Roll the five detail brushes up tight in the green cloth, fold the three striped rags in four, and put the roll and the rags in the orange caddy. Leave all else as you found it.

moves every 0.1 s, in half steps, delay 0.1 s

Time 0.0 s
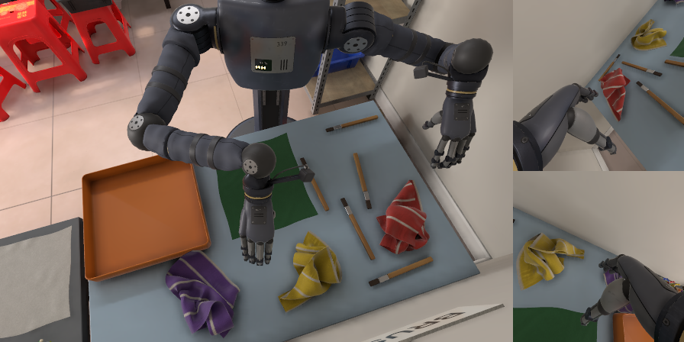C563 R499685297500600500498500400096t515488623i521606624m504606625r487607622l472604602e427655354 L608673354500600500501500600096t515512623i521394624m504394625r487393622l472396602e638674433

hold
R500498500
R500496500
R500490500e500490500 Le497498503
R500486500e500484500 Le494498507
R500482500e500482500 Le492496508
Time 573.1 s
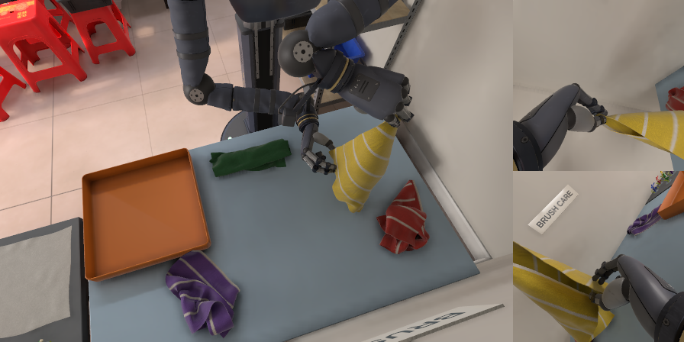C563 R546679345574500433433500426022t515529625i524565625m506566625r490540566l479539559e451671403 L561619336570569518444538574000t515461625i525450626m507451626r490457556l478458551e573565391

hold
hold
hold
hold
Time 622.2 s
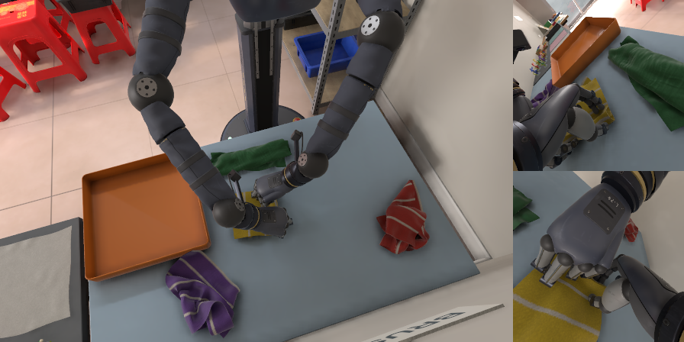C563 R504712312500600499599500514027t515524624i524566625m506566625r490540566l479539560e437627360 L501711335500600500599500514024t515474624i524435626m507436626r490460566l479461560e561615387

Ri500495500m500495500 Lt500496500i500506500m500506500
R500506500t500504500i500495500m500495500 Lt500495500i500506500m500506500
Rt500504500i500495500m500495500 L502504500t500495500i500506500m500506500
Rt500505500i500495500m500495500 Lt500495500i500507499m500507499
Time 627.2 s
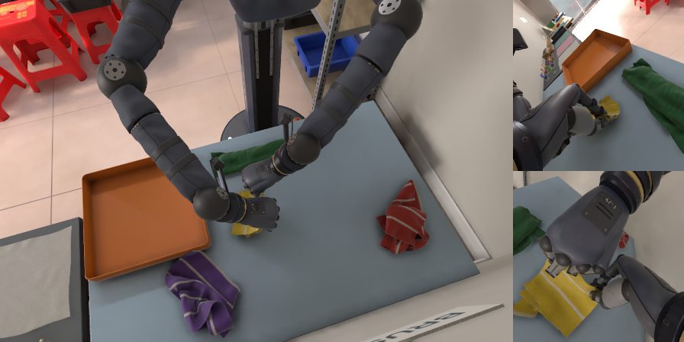C563 R497691311500600500599500517000t515532625i523547624m506547624r490543556l478542551e426616360 L493691334500600500599500517000t514466625i524451625m507451626r490457556l478458551e564604385

R478468497 L476468497500498500500e492494498
R478468497500496500500 L474468498500496500500e490492498
R476468497 L474468498e492490500
R474470496500496500500 L474470496500496502500e488494497
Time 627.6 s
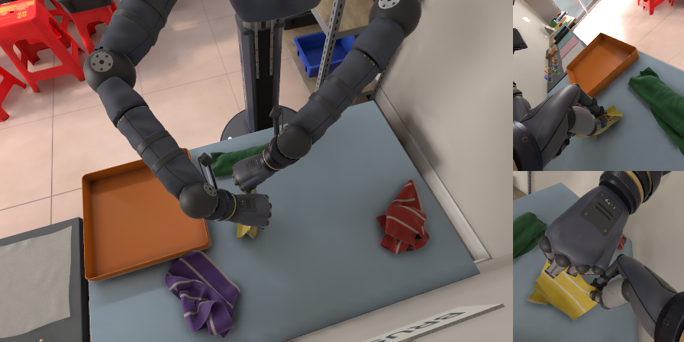C563 R492684310500600500598500520000t515532625i523547624m506547624r490543556l478542551e422612360 L488684333500600500598500519000t514466625i524451625m507451626r490457556l478458551e562602385

R475470494 L473470494500496500500e487494501
R477470495500496500500 L470470495500496500500e487500501
R476472497502496500500 L472472498500496500500e484500498
R476476497502496500500 L474476496500496500500e484500500
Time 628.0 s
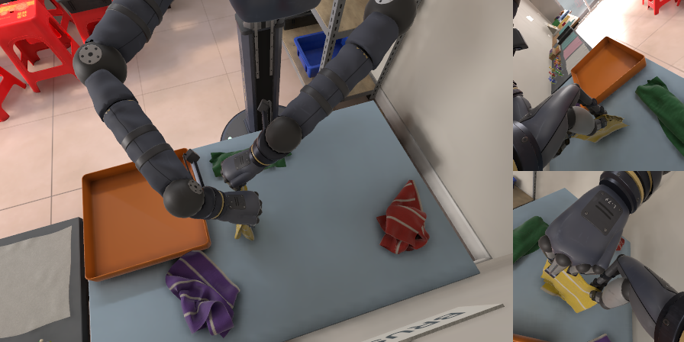C563 R486678309500600500598500522000t515532625i523547624m506547624r490543556l478542551e418609361 L481677332500600500598500522000t514466625i524451625m507451626r490457556l478458551e560601385

R479478495500496500500 L479478495500496500500e487502501
R484484496 L482484498e493506503
R490488498 L488490499e492506500
R496492499 L494494499e496504501
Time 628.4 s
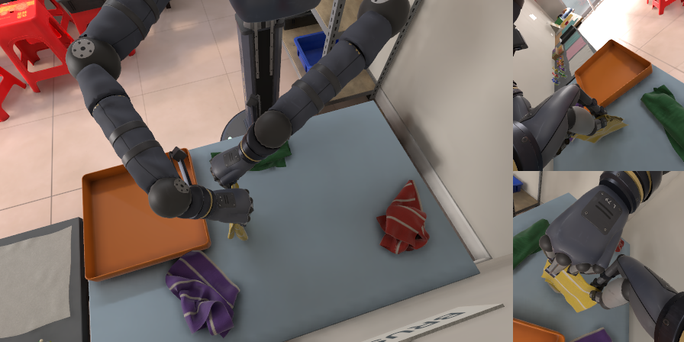C563 R482673308500600500597500524000t515532625i523547624m506547624r490543556l478542551e416607362 L476673331500600500597500524000t514466625i524451625m507451626r490457556l478458551e557601385

L498496500e503504503
hold
R500500500
hold
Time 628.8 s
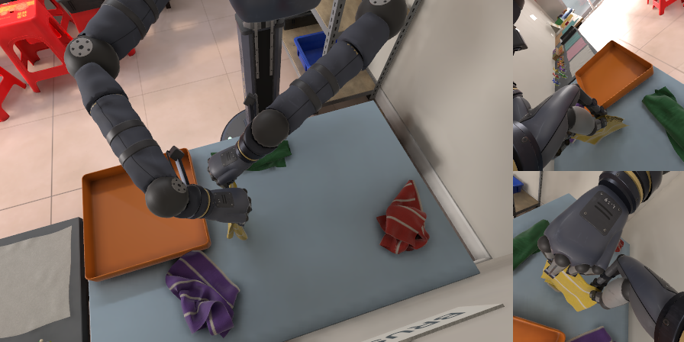C563 R481672308500600500597500524000t515532625i523547624m506547624r490543556l478542551e416607362 L476672331500600500597500524000t514466625i524451625m507451626r490457556l478458551e556602385

hold
hold
hold
hold
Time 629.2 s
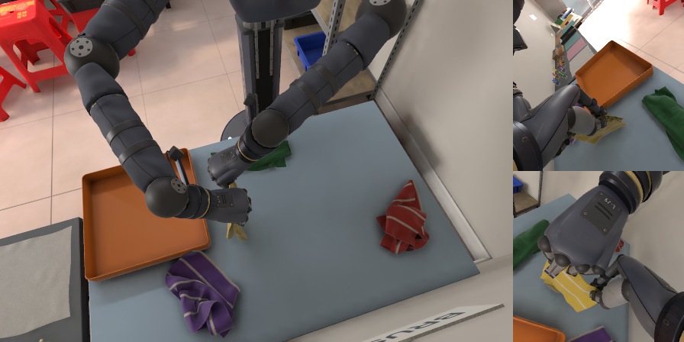C563 R481672308500600500597500525000t515532625i523547624m506547624r490543556l478542551e416607362 L476672331500600500597500524000t514466625i524451625m507451626r490457556l478458551e556602385

hold
hold
R503500503500498500500 L503502503500498500500
R507504504 L507504504e514508501
R513508505 L513506505500498500500e518512500
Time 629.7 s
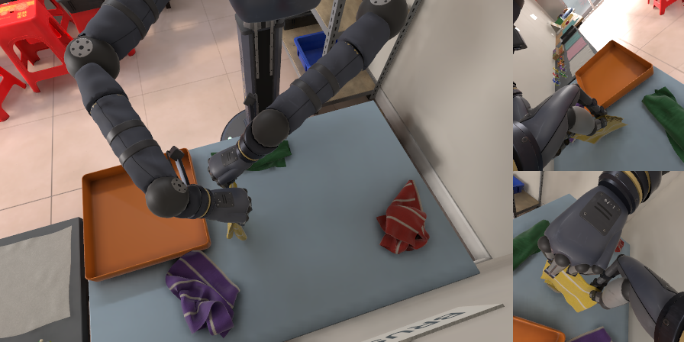C563 R481672309500600500597500525000t515532625i523547624m506547624r490543556l478542551e416607362 L476672331500600500597500525000t514466625i524451625m507451626r490457556l478458551e557602385

R521510507500498502500 L517510508e522510501
R527514508 L521516509500498502500e532516503
R529520509500496502500 L525520508500496502500e536524504
R529524509499496504500 L529524509499496504500e540528505
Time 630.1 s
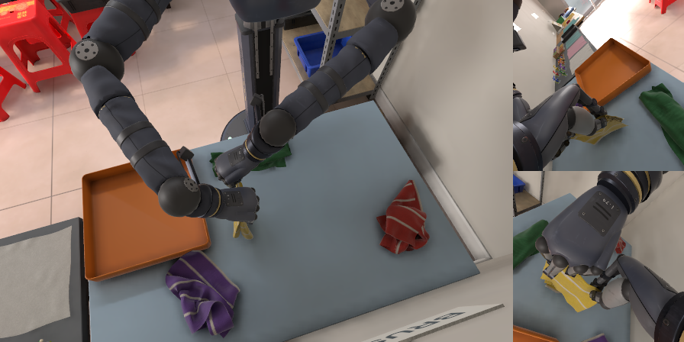C563 R486675310499600500596501526000t515532625i523547624m506547624r490543556l478542551e418607361 L480675333499600500596501526000t514466625i524451625m507451626r490457556l478458551e562605385

R531526509 L528526511499496504500e539532507
R530526511497498503500 L528526511499498504500e539538511
R530526511497498505500 L526528510499498506500e538542515
R529528509499496506500 L526530510499498506500e535542516
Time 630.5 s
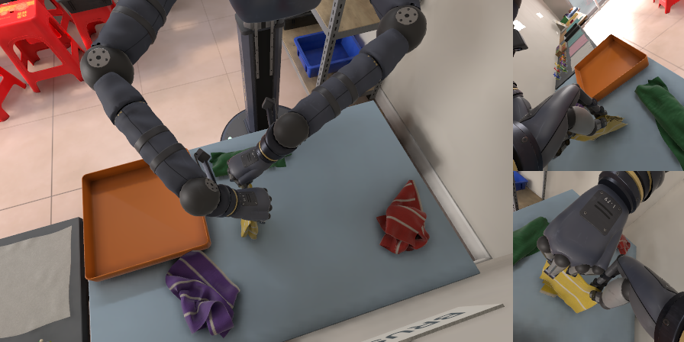C563 R492681312496600499596504528000t515532625i523547624m506547624r490543556l478542551e422610359 L486681335496600499596504528000t514466625i524451625m507451626r490457556l478458551e570612387

R529530509499498506500 L527530508499498506500e533542518
R529530509497498505500 L527530508499498506500e531536517
R527530508497498505500 L527530508499498506500
R525530508499500506500 L526530510499498506500
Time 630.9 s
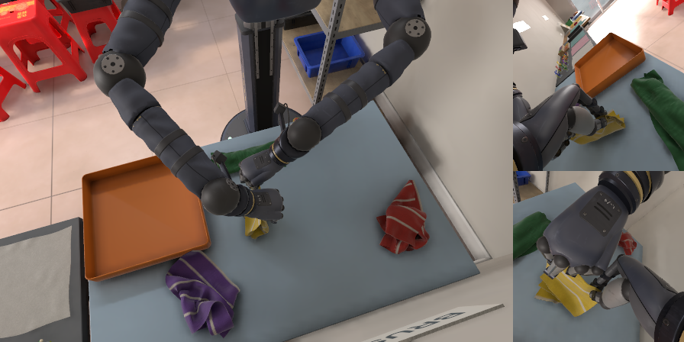C563 R498687314492600497595508530000t515532625i523547624m506547624r490543556l478542551e428612358 L491687336492600498595509530000t514466625i524451625m507451626r490457556l478458551e578621390

R527530508498500508500 L526532510496500507500
R527530508496500507500 L524532510496500507500
R525532508496500507500 L525532508498500508500
R525532508499500506500 L525534508498500508500
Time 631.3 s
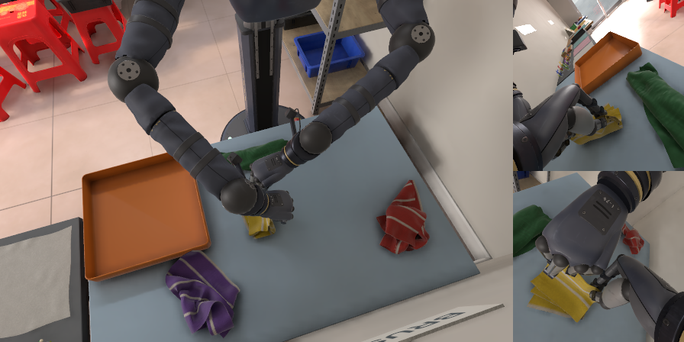C563 R504694316486599496594514530000t515532625i523547624m506547624r490543556l478542551e434614357 L497694338487599496594514530000t514466625i524451625m507451626r490457556l478458551e584626394

R525532508499500506500 L525534508499500506500
R523534507496500507500 L525534508499500506500
R523534507496500507500 L523534507498500508500
R521532507499500506500 L521534507498500508500
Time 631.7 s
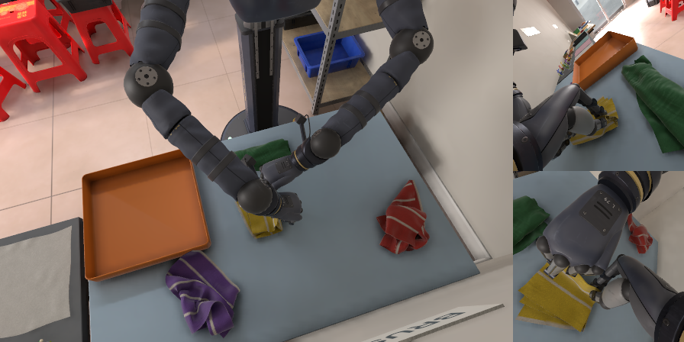C563 R509702317481598494594520529000t515532625i523547624m506547624r490543556l478542551e441617356 L502702340482598494594519530000t514466625i524451625m507451626r490457556l478458551e587633399

R517530506499500506500 L519532508499500506500
R515526506 L515526506499500504500
R511520505497500503500 L511520505
R508512502 L507512504500500502500
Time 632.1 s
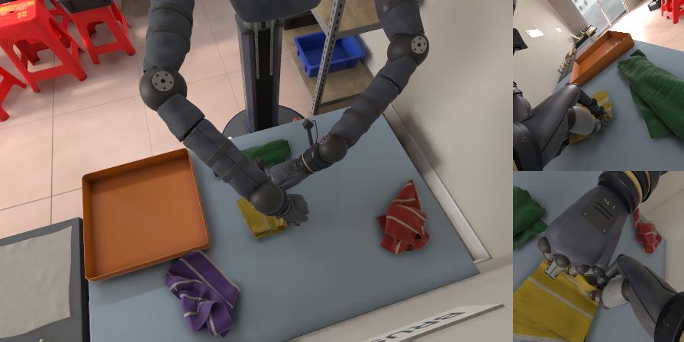C563 R513708318478597494593523529000t515532625i523547624m506547624r490543556l478542551e447620356 L505708341477597493593524529000t514466625i524451625m507451626r490457556l478458551e589640403

R504506501 L503508503
hold
R500500500
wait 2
R502500500 L502500500
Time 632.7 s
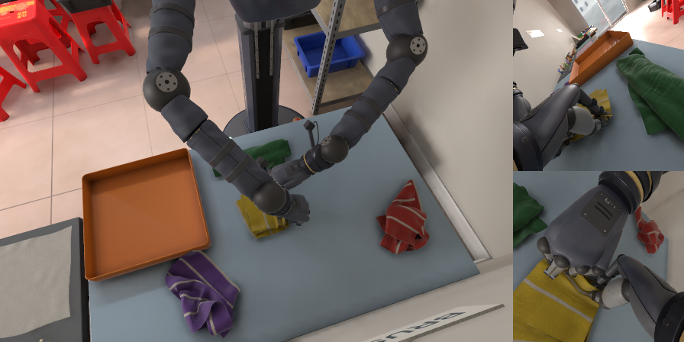C563 R513709319477597493593524529000t515532625i523547624m506547624r490543556l478542551e449621356 L506709341477597493592524529000t514466625i524451625m507451626r490457556l478458551e589641405

R504500501 L504500501
R506500501 L508500502
R508498502 L509500504
R510498502 L509500504
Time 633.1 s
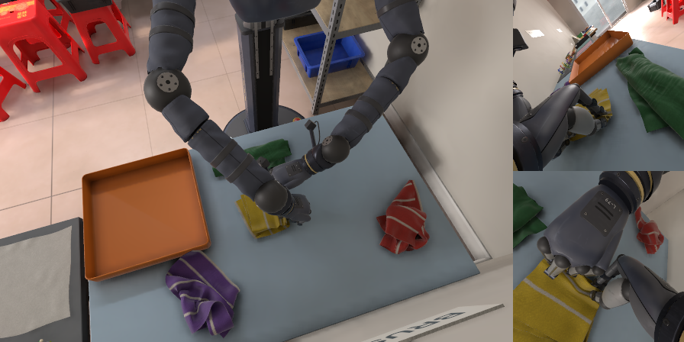C563 R514709319477597493593524529000t515532625i523547624m506547624r490543556l478542551e449621356 L507709341477597493593524529000t514466625i524451625m507451626r490457556l478458551e590641405

R512498503 L509500504
R510498502t501513497i500499500m500500499r500500502l500499501 L509498504t502486496i499502499m499503497r500501502l500501501
R508498502t500504499i501510502m501510501r500499503l501499503 L507498504t502496498i500492501m499493499r500502506l501501503
Rt500498500i501515502m501516501r500498508l501497506 L506498501t501504499i501486501m499485500r500501506l501503506
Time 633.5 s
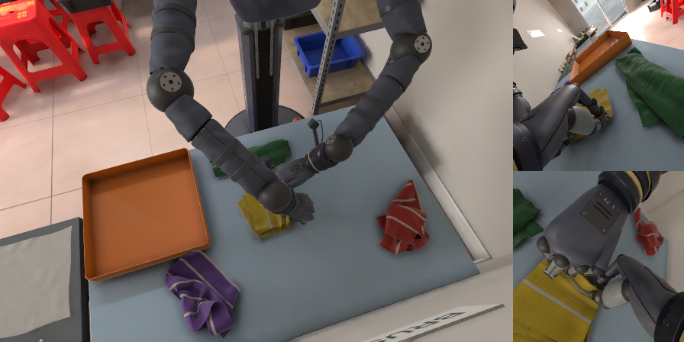C563 R516709319477597493593524529001t515533625i523548625m506549624r490542557l478541551e450621356 L509709342477597493592524529001t514466625i523451625m507450626r490458557l478459552e592641406

R503498503t500496500i501516501m500515501r500499505l501498507 L504498501t501505499i500484500m499486499r500502508l501502507
R505498503i500513499 L506496501t501507500i500491498r500501505
R509496504i500506499m500503500r500500502 L508496502t500503500i500494499r500501503l500500503
R513496505i500501499r500500502l500500501 L512496503i500498500m500499500r500500501
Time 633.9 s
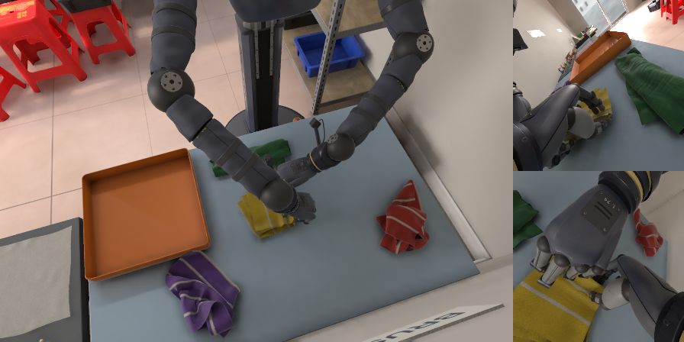C563 R517708320477597493593524529020t515530625i524565626m506565625r490541563l479539558e451621356 L510708342477597493592524529019t515471624i523437625m506436625r490460565l479461559e593641406

R515494506r500500502l500500501 L515494506i500499500r500500501
R519494506r500500502 L521492507
R521492507 L523492507
R523492507r500499501 L521492507
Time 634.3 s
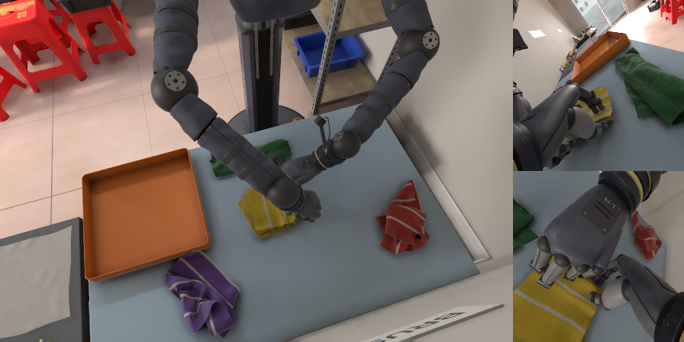C563 R521707321477597493593524529020t515529625i524564625m506564625r490541565l479539560e453620356 L514707344477597493592524529021t515471624i523436625m506435625r490460566l479461559e596640407

R523492507 L523492507
R521488507 L525488508500498500500
R519482506500500498500t500498500i500503500m500502500 L527484508500496500500t500502500i500497500m500498500
R518474504501500496500 L530476511502492500500
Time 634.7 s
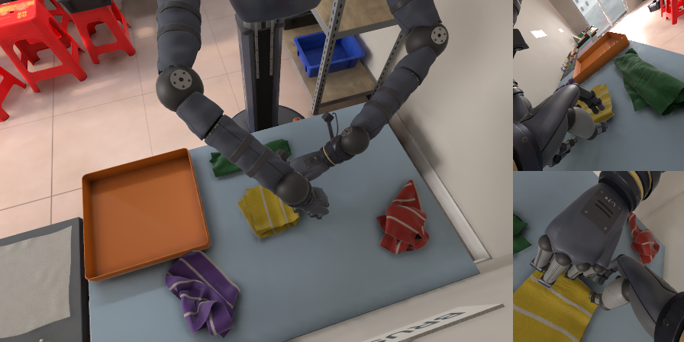C563 R526705322477597493593524529020t515529625i524564625m506565625r490540566l479539560e456619356 L519705345477597493592524530021t515471624i523436625m506435625r490460566l479461560e602638409

R514466501504500493500i500502500m500502500 L536466512502490500500
R510460500504500491500t500499500 L540460513502488500500
R509456498502500490500 L542458512504484501500
R507456496502500490500 L544460512506482501500
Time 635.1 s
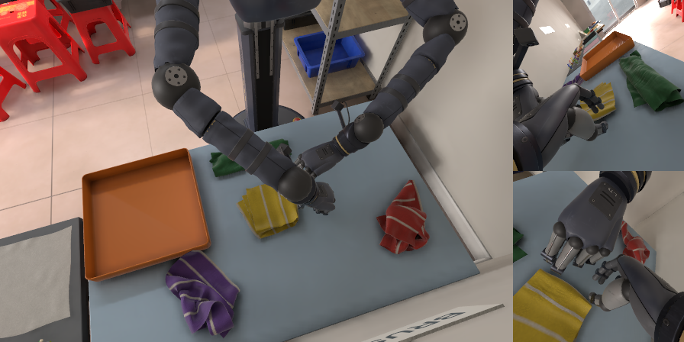C563 R529697323482598495594518530024t515527625i524567625m506567625r490540566l479539560e455617355 L527697348477597492589524538025t515473624i523433625m506433625r490460566l479461560e611633413

R505460495504500491500 L548464513506480501500
R501464494504500491500 L553472512506478499500
R500466492502500490500 L557478511507478497500
R498468489502500490500 L557480509507476496500
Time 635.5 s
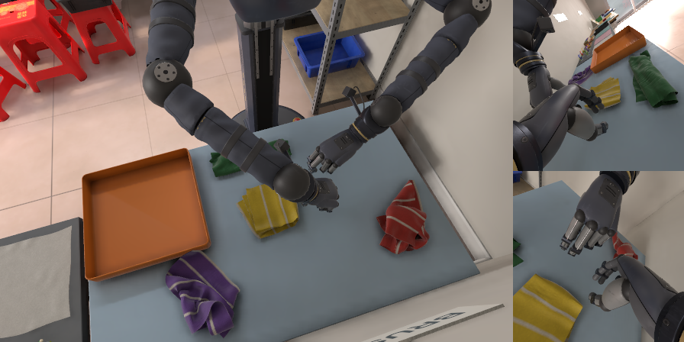C563 R530689321490599497595511530024t515527625i524567625m506567625r490540566l479539560e451614354 L539690350478597493582522553025t515473624i523433625m506433625r490460566l479461560e621624418

R498470489504500491500 L558482507507476496500
R496472489504500491500 L554484508507476497500e529486535
R498474489502500490500 L547486509505480497500e522522548
R500480492 L536488506504486499500e509552551
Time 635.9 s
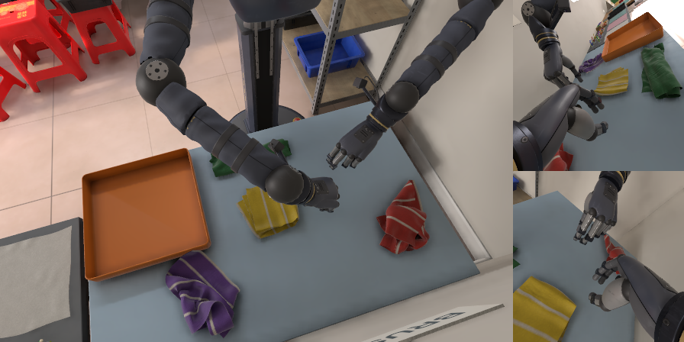C563 R530682319497600499595503530024t515527625i524567625m506567625r490540566l479539560e449613354 L551686352482598494571517568025t515473624i523433625m506433625r490460566l479461560e628618425

R499486496501500496500 L528492504502488499500e499558547
L518498502e498536528
L508500500500498498500e498514510
Le498502500
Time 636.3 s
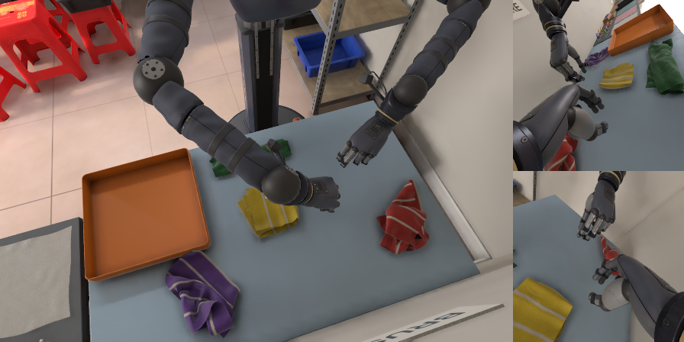C563 R530680318500600500595501530024t515527625i524567625m506567625r490540566l479539560e447612354 L556685353483598494567516573025t515473624i523433625m506433625r490460566l479461560e629628434

R500500500
hold
hold
R494496501500500498500t500495500i500505500m500505500 L504498499t500503500i500498500m500498500
R485492503 L510496494
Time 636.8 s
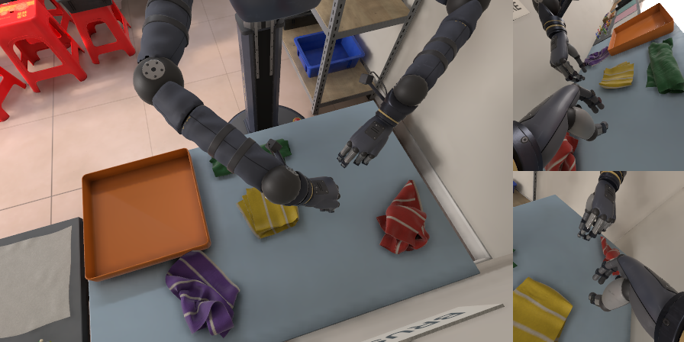C563 R530680318500600500595500530025t515527625i524567625m506567625r490540566l479539560e447612354 L556685353484598494567515573025t515473624i523433625m506433625r490460566l479461560e629628434

R474486504501500496500 L521492488500502502500
R466480506501500496500t500498500 L530490484500504502500
R453472510503500495500 L542488479500504502500
R444468512504500493500 L551488475500504502500
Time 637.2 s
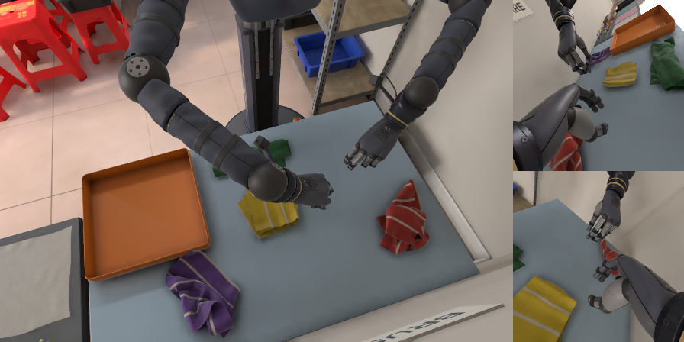C563 R524676320502600500595498530034t515522625i524572625m506572625r490540566l479539560e441611354 L562683350483598494568516571030t515476624i523431625m506431625r490460566l479461560e630627434

R438466512504500493500 L556486472498506501500
R436466512504500493500 L556484472498506501500
R438466512504500493500 L556484472500506502500
R442468513504500493500 L551486473500506502500
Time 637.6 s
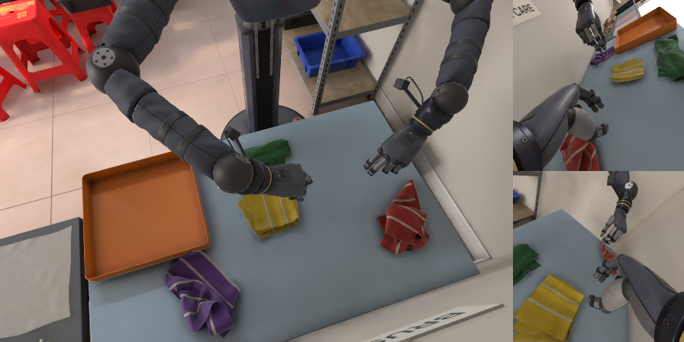C563 R511669322508600503595491530034t515522625i524572625m506572625r490540566l479539560e426609358 L574680344481598494571518569030t515476624i523431625m506431625r490460566l479461560e630626434

R451472509503500495500 L545488475
R459478507503500495500 L537490482498504500500
R472484506 L525492487
R483490504500500498500 L514496493
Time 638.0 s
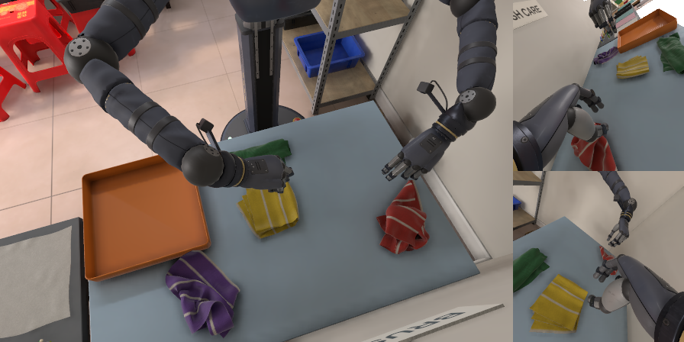C563 R501663324513599504595486529034t515522625i524572625m506572625r490540566l479539560e415607362 L583678339480598494573519566030t515476624i523431625m506431625r490460566l479461560e629626432

L507498496
L502500499500500500500
R500500500 L500500500
hold
hold
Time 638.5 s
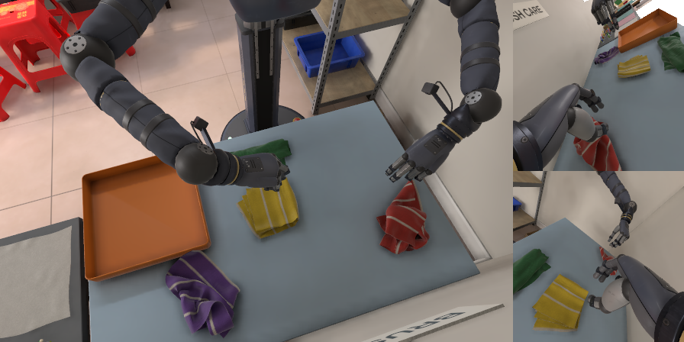C563 R499662325513599504594486530034t515522625i524572625m506572625r490540566l479539560e413607364 L584677338480598494573519566030t515476624i523431625m506431625r490460566l479461560e629625431

L498498500500500502500
L495494495495500503500
L491488488490502506500e499498496
L487480478486502509500e499494494
L482472471483500512500e497498493
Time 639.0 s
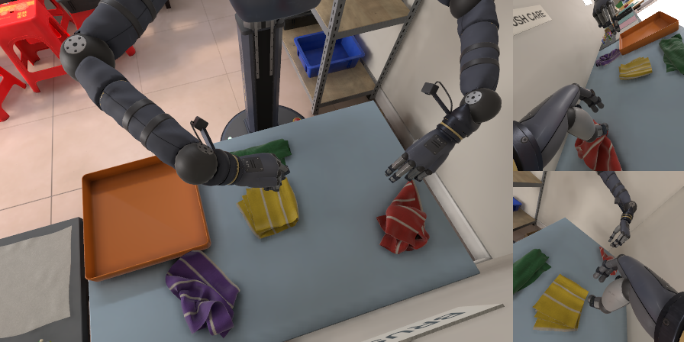C563 R499662325513599504595486529034t515522625i524572625m506572625r490540566l479539560e413607364 L583676337477597491573523564030t515476624i523431625m506431625r490460566l479461560e629625431

L479466464478500513500e496500491
L481460457474498516500e494500490
L485454451469494518500e494500490
L488448446467490517500e493500488
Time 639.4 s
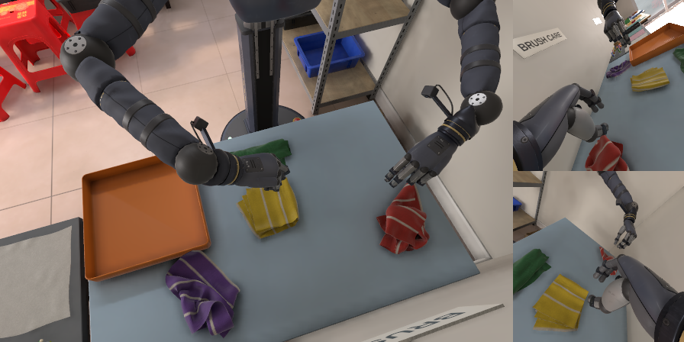C563 R499662325513599504595486530034t515522625i524572625m506572625r490540566l479539560e413607364 L578668328468591476569541559030t515476624i523431625m506431625r490460566l479461560e628625429

L496446439466486515500e491500486
L505444435466480515500e491500486
L513446433466474513500e491500486
L526450432471470510500e490500483
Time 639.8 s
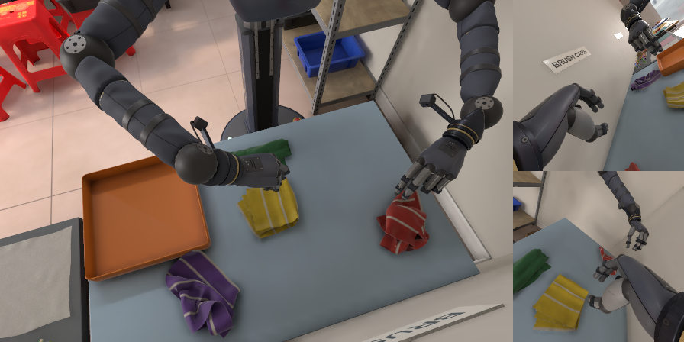C563 R499662325513599504595486529034t515522625i524572625m506572625r490540566l479539560e413607364 L577656314461578450557562553030t515476624i523431625m506431625r490460566l479461560e626625426

L538458435476466507500e490500483
L545468439483462504500e490498483
L552480444490460500500e489498485
L556494451497458497500e488498483
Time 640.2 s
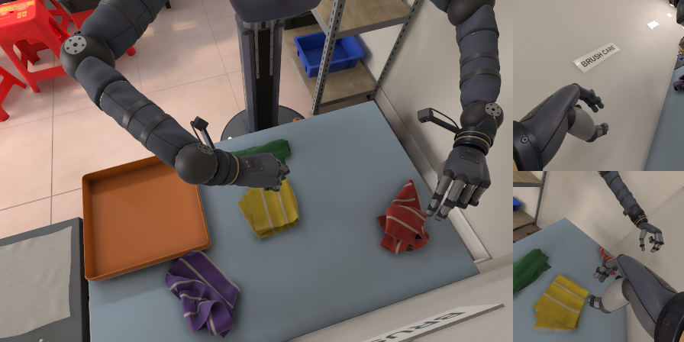C563 R499662325513599504595486529034t515522625i524572625m506572625r490540566l479539560e413607364 L585647299473565429540575553030t515476624i523431625m506431625r490460566l479461560e624624422

L557510460505460495500
L552524471514464493500
L544532479520470492500e488498483
L535540490527476492500e488498483
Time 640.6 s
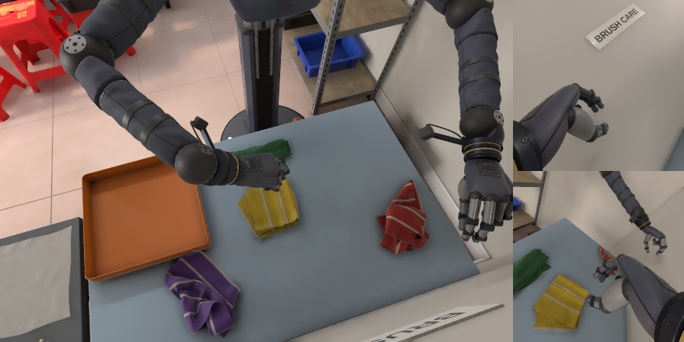C563 R499662325513599504595486529034t515522625i524572625m506572625r490540566l479539560e413606364 L598648290496568427526571565030t515476624i523431625m506431625r490460566l479461560e621623418

L523548499532482493500e487498485
L515550507534488494500e487500485
L503550515534494494500e489496485
L494546519534500496500e491494488
